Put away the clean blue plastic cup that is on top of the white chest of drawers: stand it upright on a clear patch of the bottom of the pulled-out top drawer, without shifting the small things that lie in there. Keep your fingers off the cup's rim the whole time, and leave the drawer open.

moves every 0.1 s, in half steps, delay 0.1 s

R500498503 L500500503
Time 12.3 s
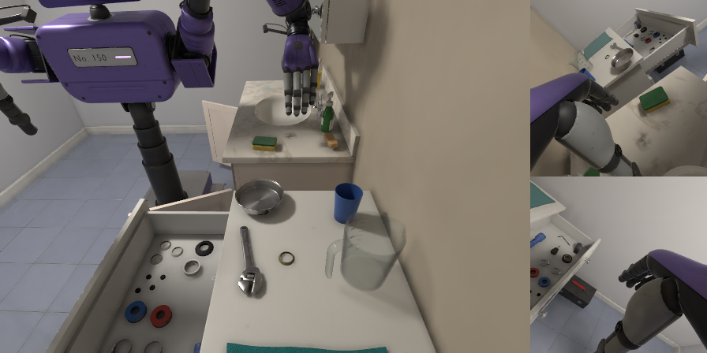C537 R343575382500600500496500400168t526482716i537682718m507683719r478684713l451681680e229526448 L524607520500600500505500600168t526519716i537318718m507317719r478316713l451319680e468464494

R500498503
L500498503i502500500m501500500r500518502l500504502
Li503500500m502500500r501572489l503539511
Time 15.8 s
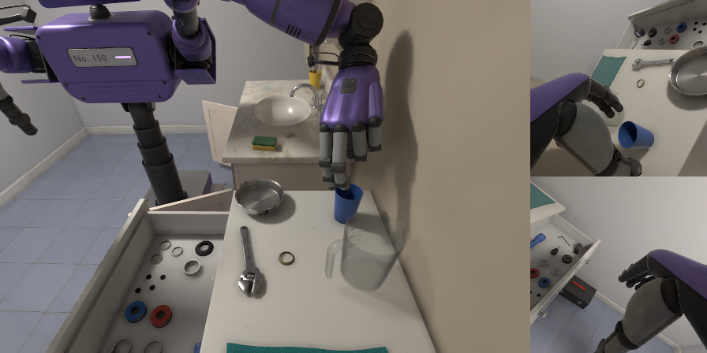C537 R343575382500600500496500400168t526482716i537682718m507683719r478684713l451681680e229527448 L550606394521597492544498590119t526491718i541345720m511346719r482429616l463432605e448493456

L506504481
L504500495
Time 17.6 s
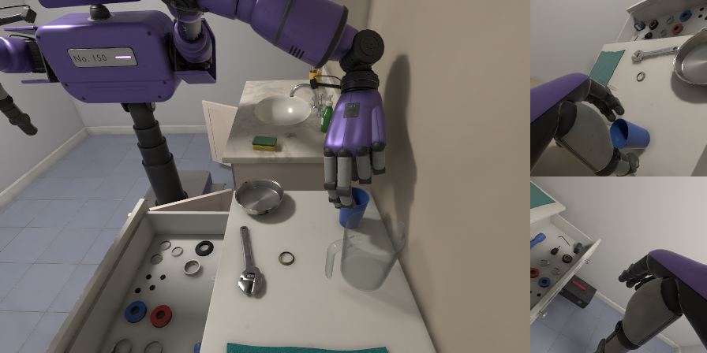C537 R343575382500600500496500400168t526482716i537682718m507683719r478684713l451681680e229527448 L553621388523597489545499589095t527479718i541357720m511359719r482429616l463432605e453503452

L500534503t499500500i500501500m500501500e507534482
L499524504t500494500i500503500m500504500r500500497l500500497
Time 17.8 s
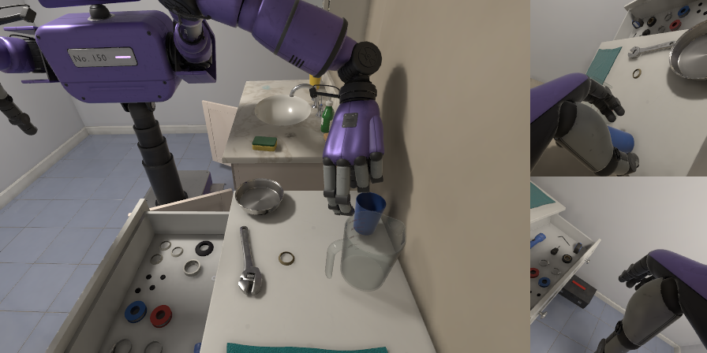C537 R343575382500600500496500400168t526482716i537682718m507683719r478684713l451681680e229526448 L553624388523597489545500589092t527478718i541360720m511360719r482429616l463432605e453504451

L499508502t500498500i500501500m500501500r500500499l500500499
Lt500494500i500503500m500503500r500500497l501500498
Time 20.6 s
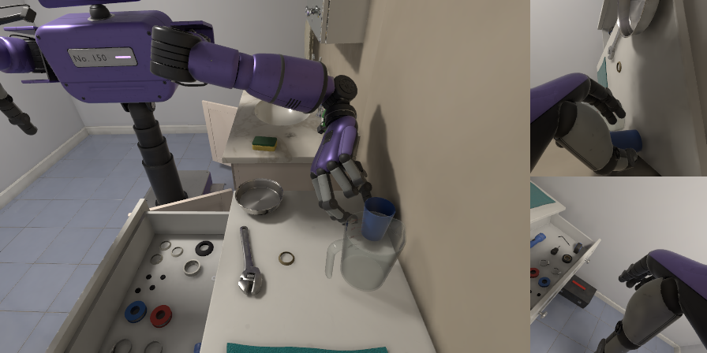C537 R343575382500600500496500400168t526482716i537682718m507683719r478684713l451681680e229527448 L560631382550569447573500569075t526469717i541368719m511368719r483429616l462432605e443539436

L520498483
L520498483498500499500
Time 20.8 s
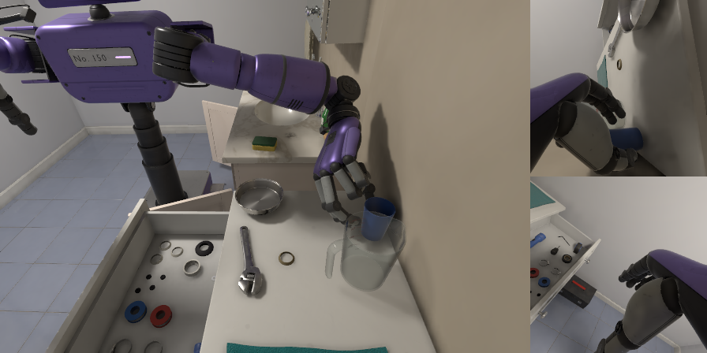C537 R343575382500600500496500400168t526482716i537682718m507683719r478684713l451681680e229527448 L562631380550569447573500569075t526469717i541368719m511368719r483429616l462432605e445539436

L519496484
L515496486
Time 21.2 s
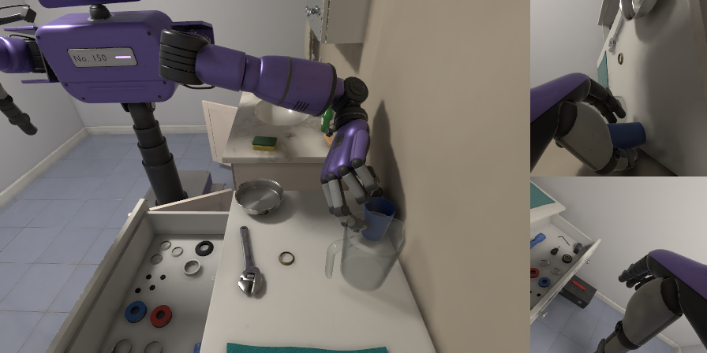C537 R343575382500600500496500400168t526482716i537682718m507683719r478684713l451681680e229527448 L565631376550569447573500569075t526469717i541368719m511368719r483429616l462432605e448541436

L506498500
L502496501
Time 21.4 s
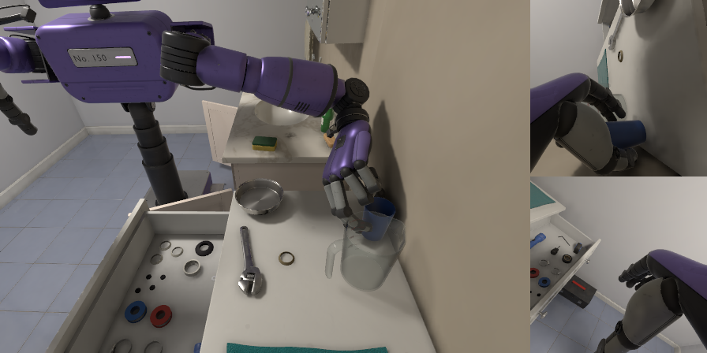C537 R343575382500600500496500400168t526482716i537682718m507683719r478684713l451681680e229527448 L566631376550568447572500569075t526469717i541368719m511368719r483429616l462432605e448541436

hold
hold
Lt500496500i500504500m500504500
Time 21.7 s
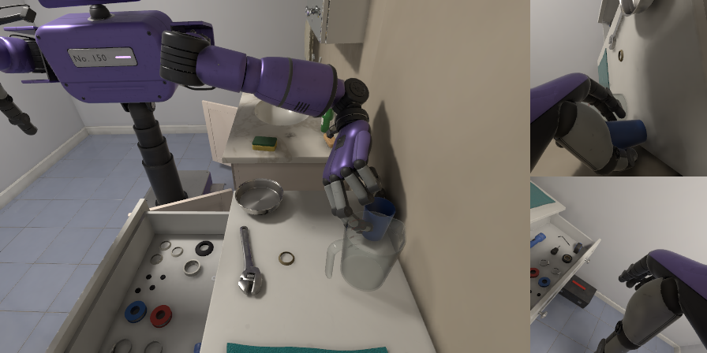C537 R343575382500600500496500400168t526482716i537682718m507683719r478684713l451681680e229526448 L566631376551568447572500569075t526469717i541368719m511368719r483429616l462432605e448541436

Lt500495500i500505500m500505500
Li500505500m500505500
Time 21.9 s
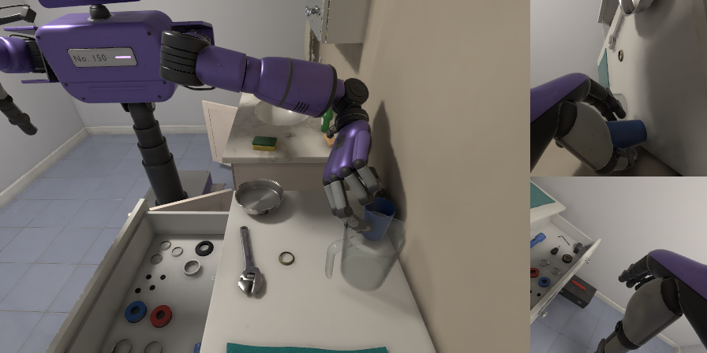C537 R343575382500600500496500400168t526482716i537682718m507683719r478684713l451681680e229526448 L566631376551568447572500569068t527466717i541371719m511371719r483429616l462432605e448541436

Lt500496500i500505500m500504500
Lm500503500
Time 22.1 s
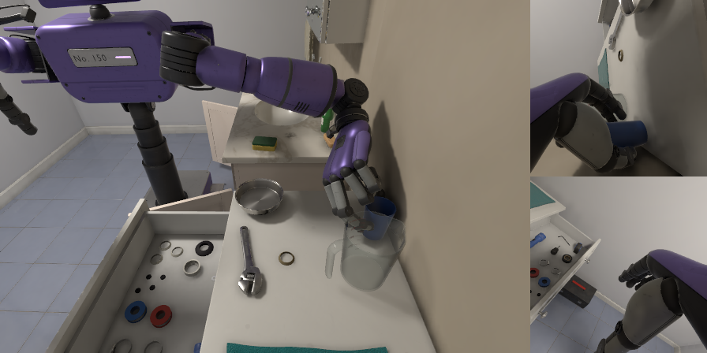C537 R343575382500600500496500400168t526482716i537682718m507683719r478684713l451681680e229526448 L566631376551568447572500569064t527464717i541374719m511373719r483429616l462432605e448541436

Lt500501500i500501500m500501500
Lt500498500m500501500r500500498l501500498
Lt500496499i500501499m500502499r500500495l501499495
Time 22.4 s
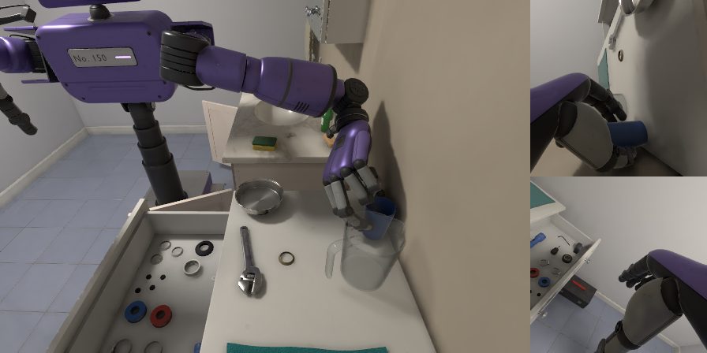C537 R343575382500600500496500400168t526482716i537682718m507683719r478684713l451681680e229526448 L566631376551568447572500569063t527464718i541375719m511374719r483429615l463432604e448541436

Lr500500495
Lt500495500i500503500m500504499r500500495l501499496
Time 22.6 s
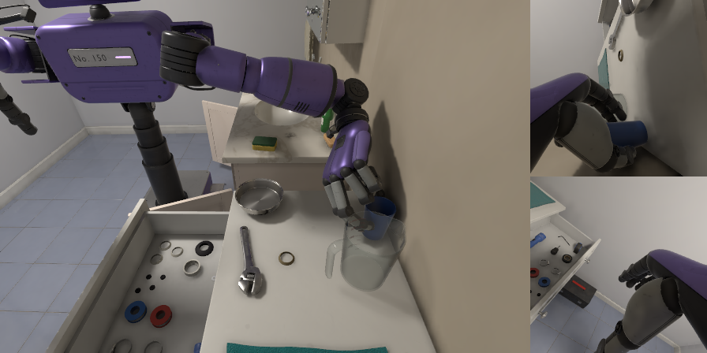C537 R343575382500600500496500400168t526482716i537682718m507683719r478684713l451681680e229527448 L566631376551568447572500569061t527462717i541377719m511374719r483429611l463431600e448541436

Lr500499495l501499496
Lr500499495l501499496
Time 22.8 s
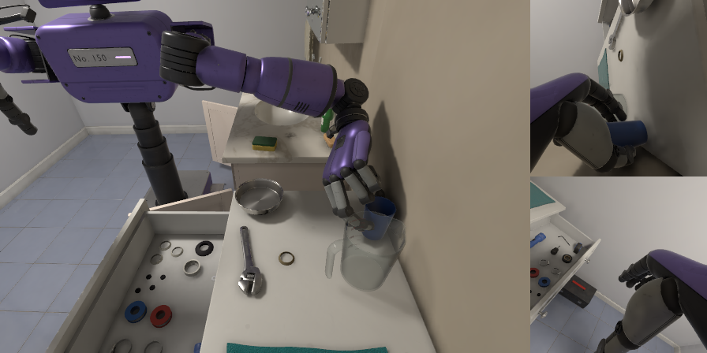C537 R343575382500600500496500400168t526482716i537682718m507683719r478684713l451681680e229526448 L566631376551568447572500569059t527462718i541378719m511374719r483429608l463430598e448541436

Lt500495499i500501500m500505499r500499495l500499496
Lt500496499r499499495l500499496
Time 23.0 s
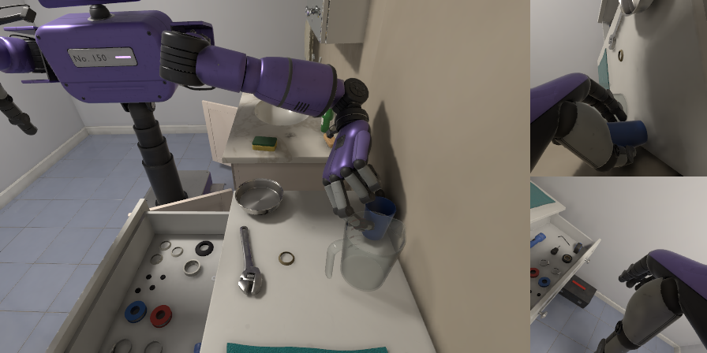C537 R343575382500600500496500400168t526482716i537682718m507683719r478684713l451681680e229526448 L566630376551568447572500569059t527462718i541378719m511374719r483429605l463429595e448541436

Lt500497499m500504499r499498497l500499498
L497498503t499498500r499499500l501500501e498506499
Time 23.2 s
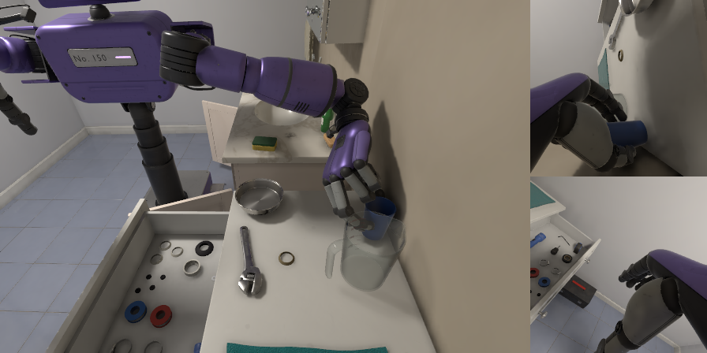C537 R343575382500600500496500400168t526482716i537682718m507683719r478684713l451681680e229527448 L566630376551568447572500569059t527462717i541379719m511375719r483428603l462428593e448541436

L490494512m500503500r500499503l501501503
L482488524t500497500m500504500r500500503
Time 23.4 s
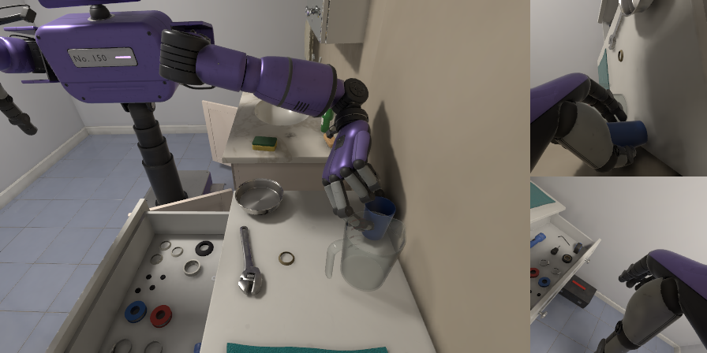C537 R343575382500600500496500400168t526482716i537682718m507683719r478684713l451681680e229527448 L565630377551568447572500569060t527463718i541379719m511375719r483428604l462429595e447540436

L469486536e467512493
L456490542i500499500m500503499r500500502l501501501e451534487
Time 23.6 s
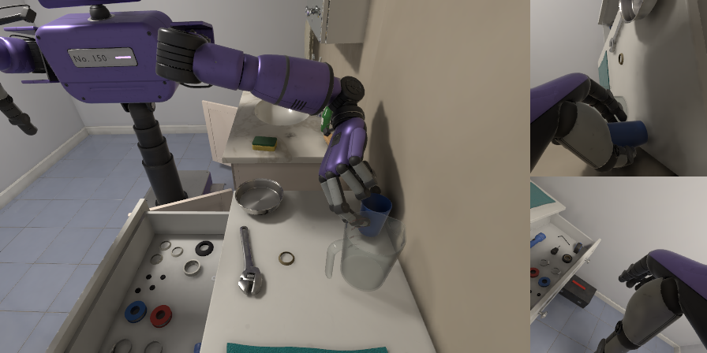C537 R343575382500600500496500400168t526482716i537682718m507683719r478684713l451681680e229527448 L563629379551567447572500569060t527463718i541379719m511375720r483428606l462429596e446539436

L446496541t500498499l501501502e442538487
L439502534m500502499r500501503l501501503e437524491
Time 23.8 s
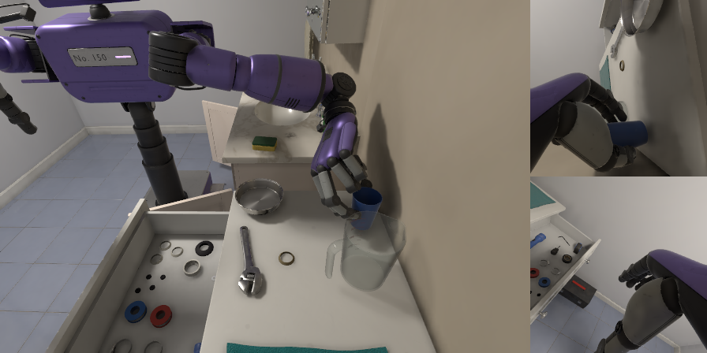C537 R343575382500600500496500400168t526481716i537682718m507683719r478684713l451681680e229527447 L556629385551567446572500569060t527463718i541378719m511375720r483428607l463430597e438543435

L437498525r500501503l501501503e439506495
L435498526t499496500m500503499
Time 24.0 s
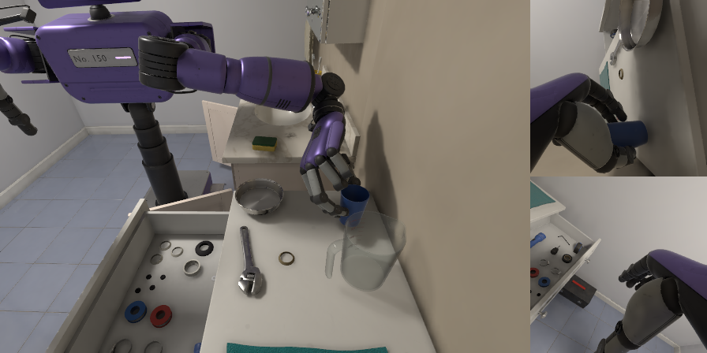C537 R343575382500600501496501400168t526481716i537682718m507683719r478684713l451681680e229527448 L549628388552567446572500569060t527463717i541378719m511375720r483429609l463431599e431542434

L445502524t499494500i500501500m500504499r499499498l500499499
L455510519t500493499i500502500r499499495l501499496e456532496
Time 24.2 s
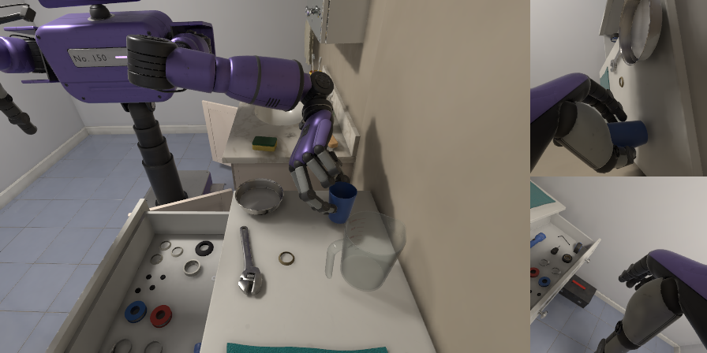C537 R343575382500600500496500400168t526481716i537682718m507683719r478684713l451681680e229526448 L542628390552566446572500570060t527463718i541378719m511375719r483429609l463431599e425542434

L467512514t500494499l501499496e464536496
L478508513t499496499i500500499r500499496l501499496e479530497
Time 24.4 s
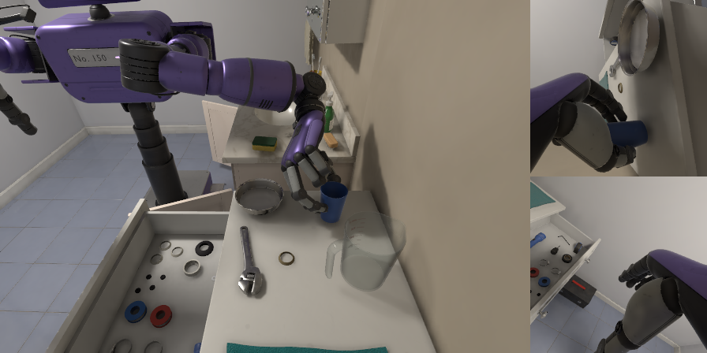C537 R343575382500600500496500400168t526481716i537682718m507683719r478684713l451681680e229527448 L538630392552567447572500570059t527462718i541379719m511375720r482428606l463430596e421545434

L491502508t499498500i500499500m500503499r500499499l500499499
Lr500500501l501500501
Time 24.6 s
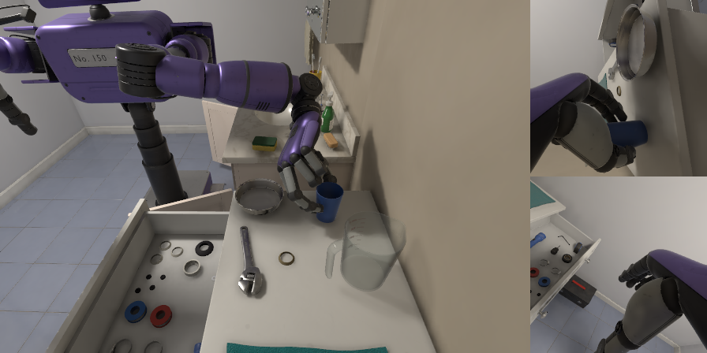C537 R343575382500600500496500400168t526481716i537682718m507683719r478684713l451681680e229526448 L537630393552567447572500569059t527462718i541379719m511375720r483428604l462429594e420546434

Lr500500503l501501503
hold
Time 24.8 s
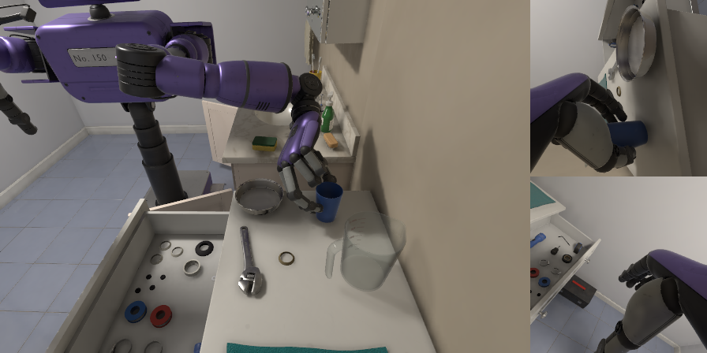C537 R343575382500600500496500400168t526481716i537682718m507683719r478684713l451681680e229526448 L537631393551568447572500569060t526463718i541378719m511375719r483428606l463430596e420546434

hold
Lr500500501l501500501
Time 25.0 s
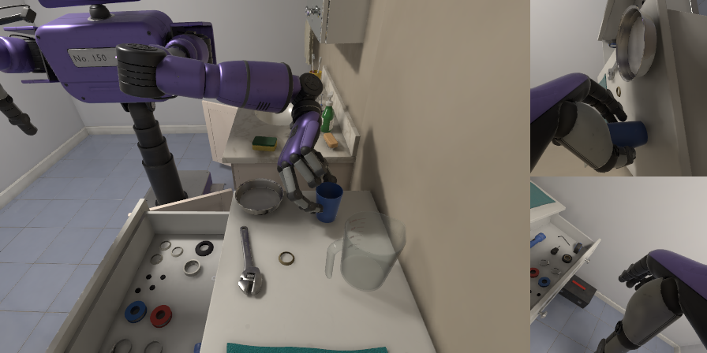C537 R343575382500600500496500400168t526481716i537682718m507683719r478684713l451681680e229526448 L537631393551568447572500569060t526463718i541378719m511375719r483428607l463430597e420546434

Lt500498500m500501500
Lt500501500m500501500r500500499l500500499
Lt500502500i500498500m500499500r500500499l500500499
Lt500503500i500497500m500497500
Lt500504500i500495500m500496500
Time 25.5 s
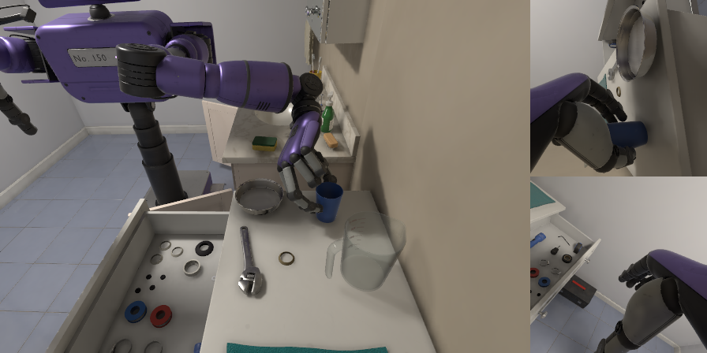C537 R343575382500600500496500400168t526481716i537682718m507683719r478684713l451681680e229526448 L537631393551568447572500569063t526465718i541377719m511374720r483428607l462430597e420546434

Lt500507500i500490500m500492500r500500502l501500502
Li500490500m500492500r500500504l500500503
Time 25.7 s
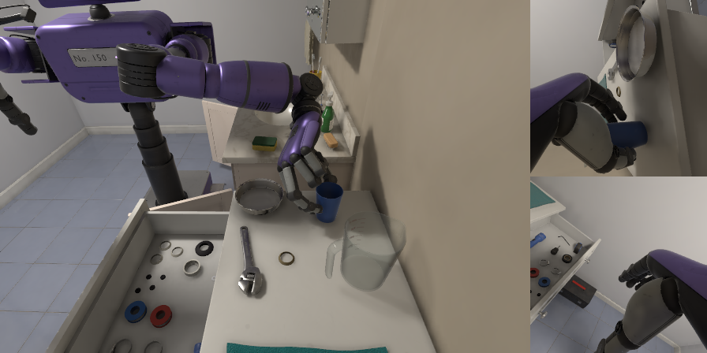C537 R343575382500600500496500400168t526481716i537682718m507683719r478684713l451681680e229526448 L537631393551568447572500569069t526467718i541374719m511371720r483428607l462430597e420546434

Lm500495500r500502505l501502504
Lr500502505l501502504
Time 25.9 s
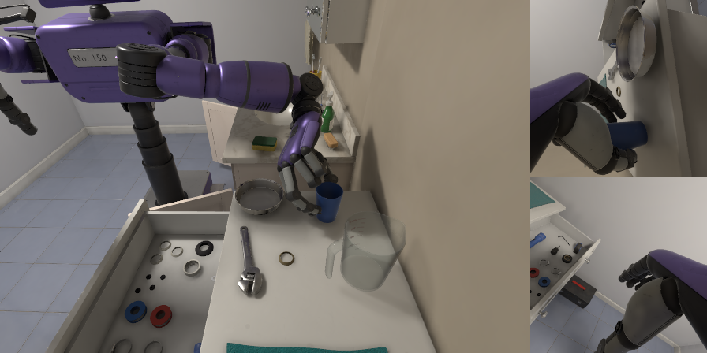C537 R343575382500600500496500400168t526481716i537682718m507683719r478684713l451681680e229526448 L537631393551568447572500569080t526471718i541366719m511365720r483428610l462430599e420546434

Lr499500504l501500503
Lr499500503l500500503
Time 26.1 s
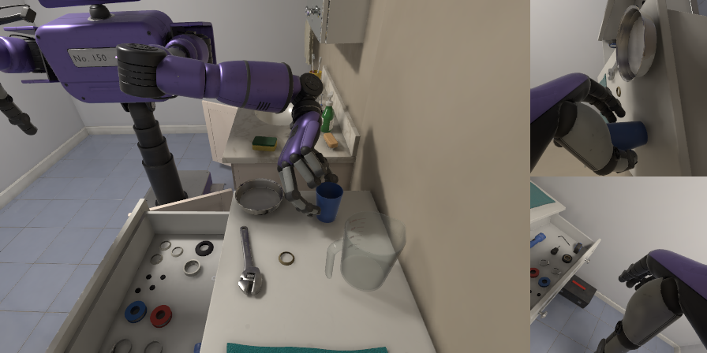C537 R343575382500600500496500400168t526481716i537682718m507683719r478684713l451681680e229526448 L537631393551568447572500569081t526472718i541365719m511365720r483430613l463432602e420546434

Lr500500502
L502496501503500503500
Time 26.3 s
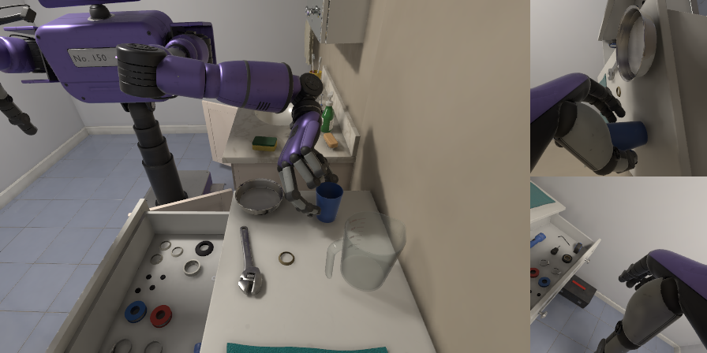C537 R343575382500600500496500400168t526481716i537682718m507683719r478684713l451681680e229526448 L537631393551568447572500569081t526472718i541365719m511365720r482430615l462432604e420546434

L503494500508500507500e509486502
Re504512495 L505492497512500513500e522462505
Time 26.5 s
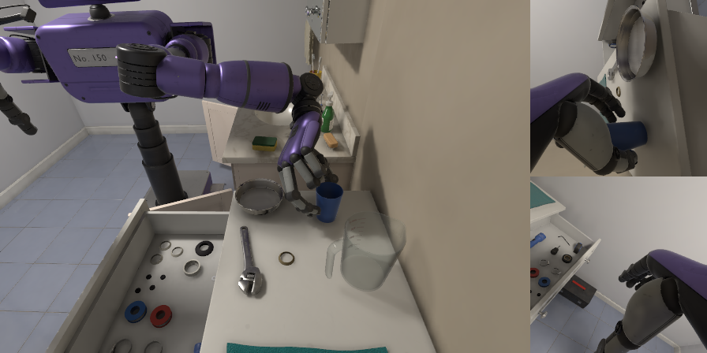C537 R343575382500600500496500400168t526481716i537682718m507683719r478684713l451681680e229526448 L537631392550569448572500569081t526472718i541365719m511365720r483430616l462432604e421544434

L508488494518500518500e536458507
L510486495523500522500e536476504
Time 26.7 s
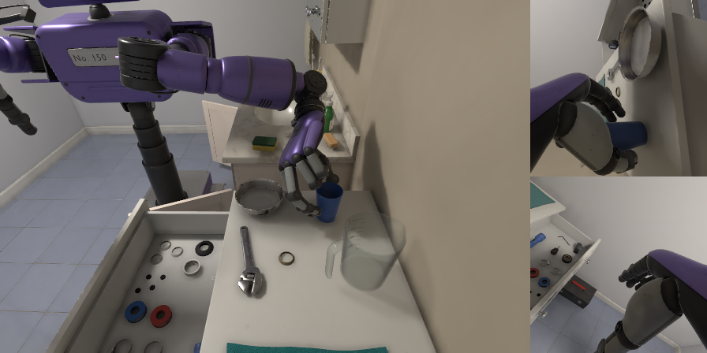C537 R343575382500600500496500400168t526481716i537682718m507683719r478684713l451681680e229526448 L538631392546575452572500569081t526472718i541365719m511365720r483430616l462432604e425538435

L510484495523500522500e537488503
L508486494521500521500
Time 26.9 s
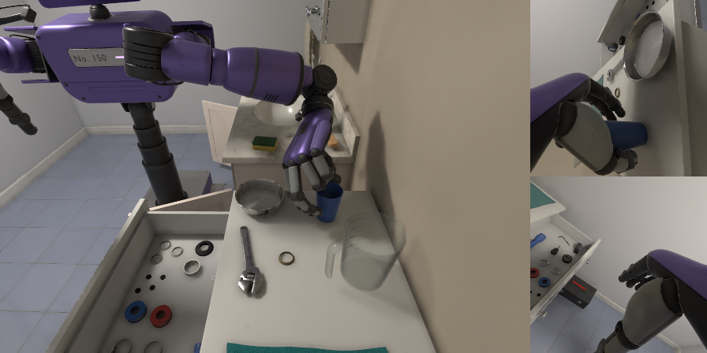C537 R343575382500600500496500400168t526481716i537682718m507683719r478684713l451681680e229527448 L538630392539583460573500569081t526472718i541365719m511365720r483430616l462432604e430536436

L511488494521500521500
L509490492520500520500
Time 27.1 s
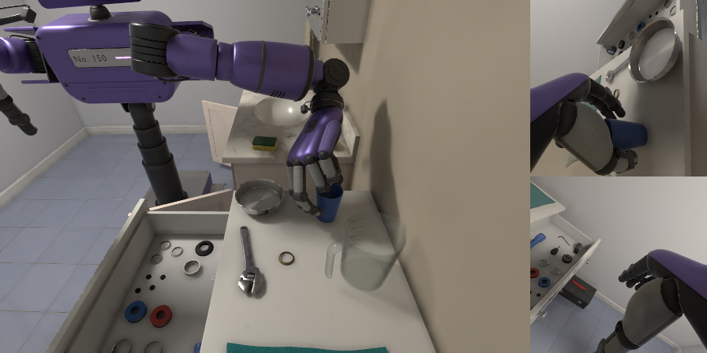C537 R343575382500600500496500400168t526481716i537682718m507683719r478684713l451681680e229527448 L539629391531589468573499569081t526472718i541365719m511365720r483430616l462432604e436535436

L509492492516500519500
L508492497511498515500
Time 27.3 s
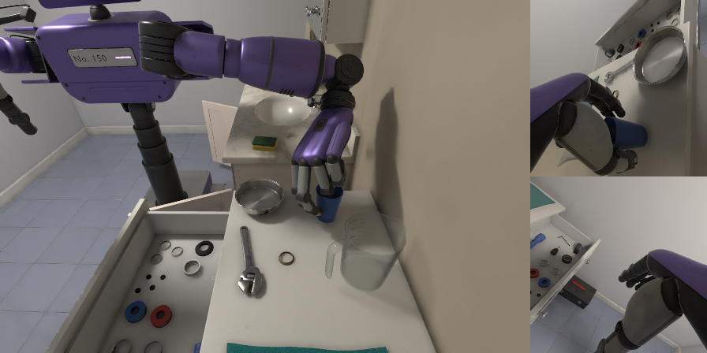C537 R343575382500600500496500400168t526481716i537682718m507683719r478684713l451681680e229527448 L539629391525593474573499568081t526472718i541365719m511365720r483430616l462432604e438535436

L506492500506498508500
L503494500500500503500
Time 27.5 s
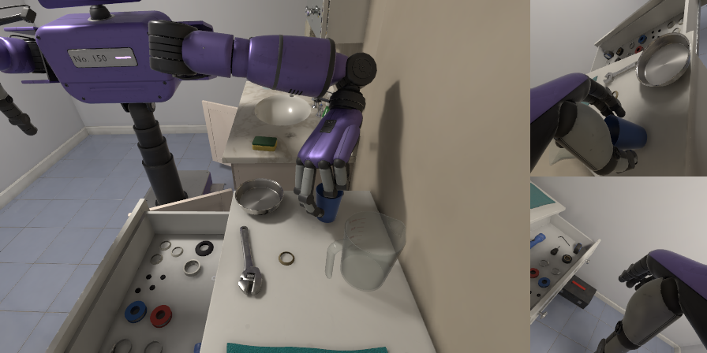C537 R343575382500600500496500400168t526481716i537682718m507683719r478684713l451681680e229527448 L540628390518597482573499569081t526472718i541365719m511365720r483430616l462432604e445535437

L502496501497500500500
hold
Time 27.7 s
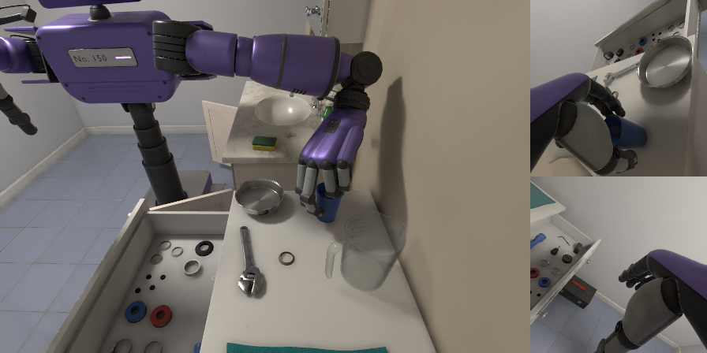C537 R343575382500600500496500400168t526481716i537682718m507683719r478684713l451681680e229527448 L540628390517597482573500568081t526472718i541365719m511365720r483430616l462432604e445535437

hold
hold
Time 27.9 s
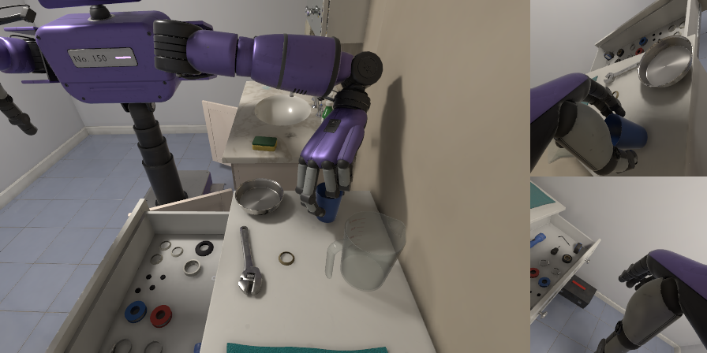C537 R343575382500600500496500400168t526481716i537682718m507683719r478684713l451681680e229527448 L540628390517597482573500569081t526472718i541365719m511365720r483430616l462432604e445535437

hold
Lt500495500i500504500m500505500
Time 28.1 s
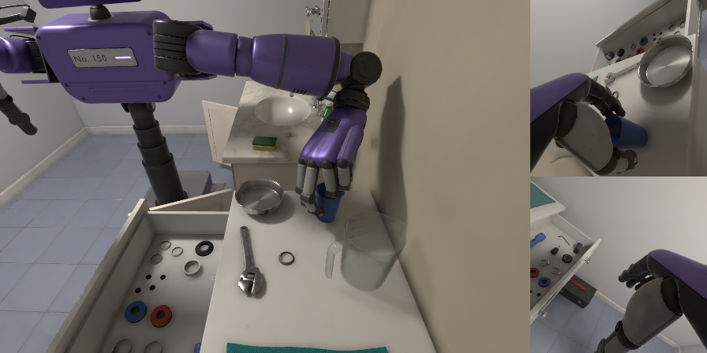C537 R343575382500600500496500400168t526481716i537682718m507683719r478684713l451681680e229526448 L540628390517597481573500569081t526472718i541365719m511365720r483430616l462432604e445535437

Lt500489500i500511500m500506500
Lt500495500m500506500
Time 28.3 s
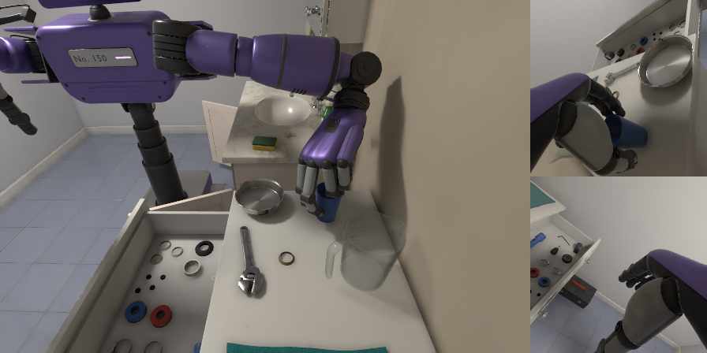C537 R343575382500600500496500400168t526481716i537682718m507683719r478684713l451681680e229527448 L540628390517597481573500569076t526470718i541367719m511367720r483430616l462432604e445535437

Lt500496500i500505500m500506500
Lt500500499i500499500m500501499
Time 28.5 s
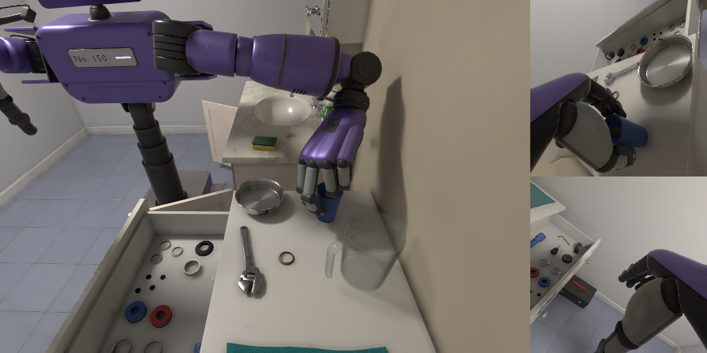C537 R343575382500600500496500400168t526481716i537682718m507683719r478684713l451681680e229527448 L540628390517597481573500569065t526465718i541375719m511371720r483430616l462432604e445535437

Lt501495499i500501500m500502499r500500497l501499498
Lt500499500i500501500m500501500r499500500l501500500
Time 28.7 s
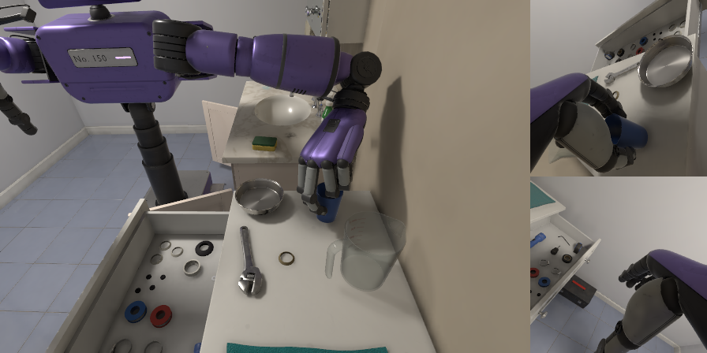C537 R343575382500600500496500400168t526481716i537682718m507683719r478684713l451681680e229527448 L540628390517597481573500569063t526463717i542375719m511373719r483430614l463432603e445535437

Lt500497500i500502500m500503500r500500498l501500498
Lt500496500i500502500m500503500r500500495l501499496
Lt500494499i500503499m500503499
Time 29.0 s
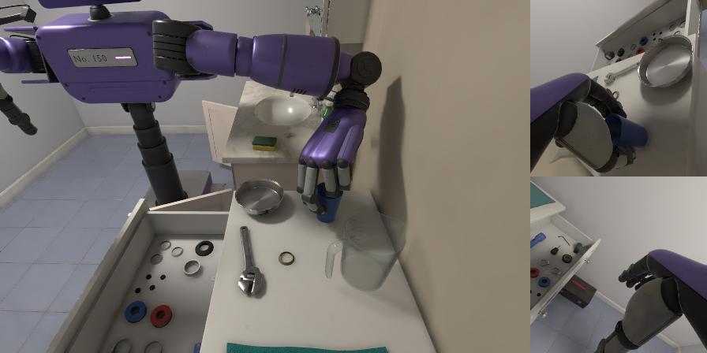C537 R343575382500600500496500400168t526481716i537682718m507683719r478684713l451681680e229527448 L540628390517597481573500569062t526463718i542375719m511374719r483430614l463432603e445535437

Lm500503499r500500495l501499496
Lm500504499r500499495l501499496
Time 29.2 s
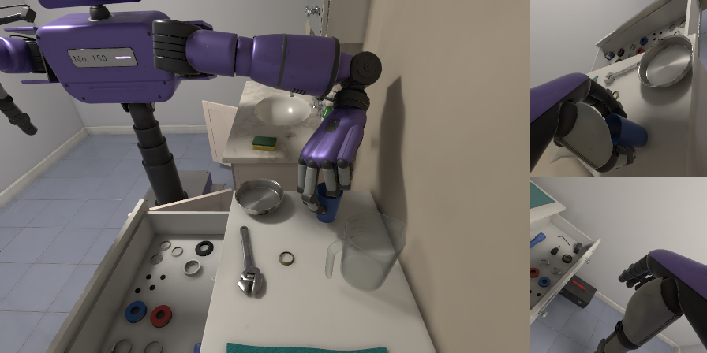C537 R343575382500600500496500400168t526481716i537682718m507683719r478684713l451681680e229527448 L540628390517597481573500569061t526462718i542376719m511375719r483430610l463431599e445535437

Li499503500r500499495l501499496
Lr500499495l500499496
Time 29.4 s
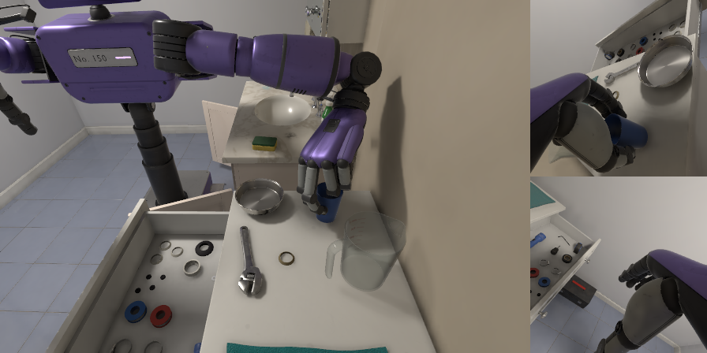C537 R343575382500600500496500400168t526481716i537682718m507683719r478684713l451681680e229527448 L540628390517597481573500569060t526462717i542376719m511375719r483429607l463430596e445535437

Lm500503500r499499496l500499496
hold
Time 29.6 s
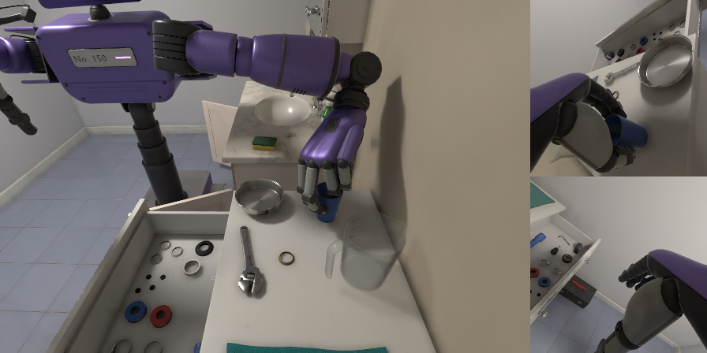C537 R343575382500600500496500400168t526481716i537682718m507683719r478684713l451681680e229527448 L540628390517597481573500569060t526462717i541376719m511375719r483429604l463429594e445535437

Lr499498498l500499498
L497496503
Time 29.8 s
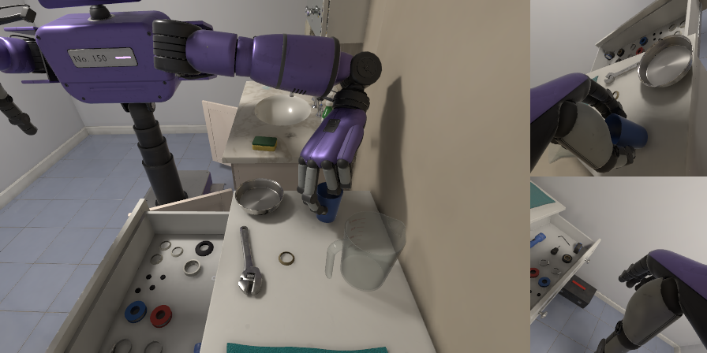C537 R343575382500600500496500400168t526481716i537682718m507683719r478684713l451681680e229527448 L540628390517597481573500569060t526462717i541376719m511375719r482428602l462428592e445535437

L492478501t501496500i500502500m500502499r500498499l501500500e493498499
L483458496r500499500e486486501
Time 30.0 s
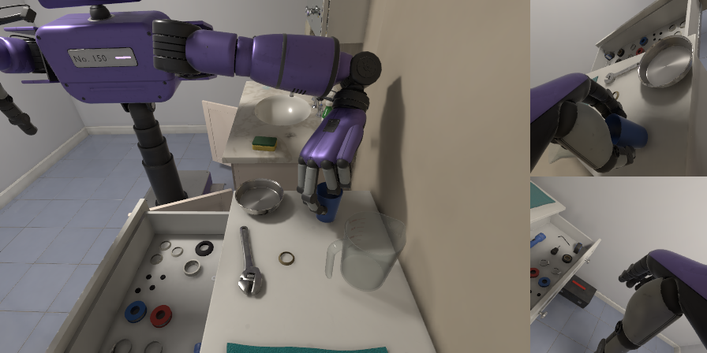C537 R344575382500600500496500400168t526481716i537682718m507683719r478684713l451681680e229526448 L539627390517597481573500569061t526463717i541376719m511375719r482427601l462428592e444533437

L464438487r500499501l501501501e465478501
L442434482r500500502l501501502
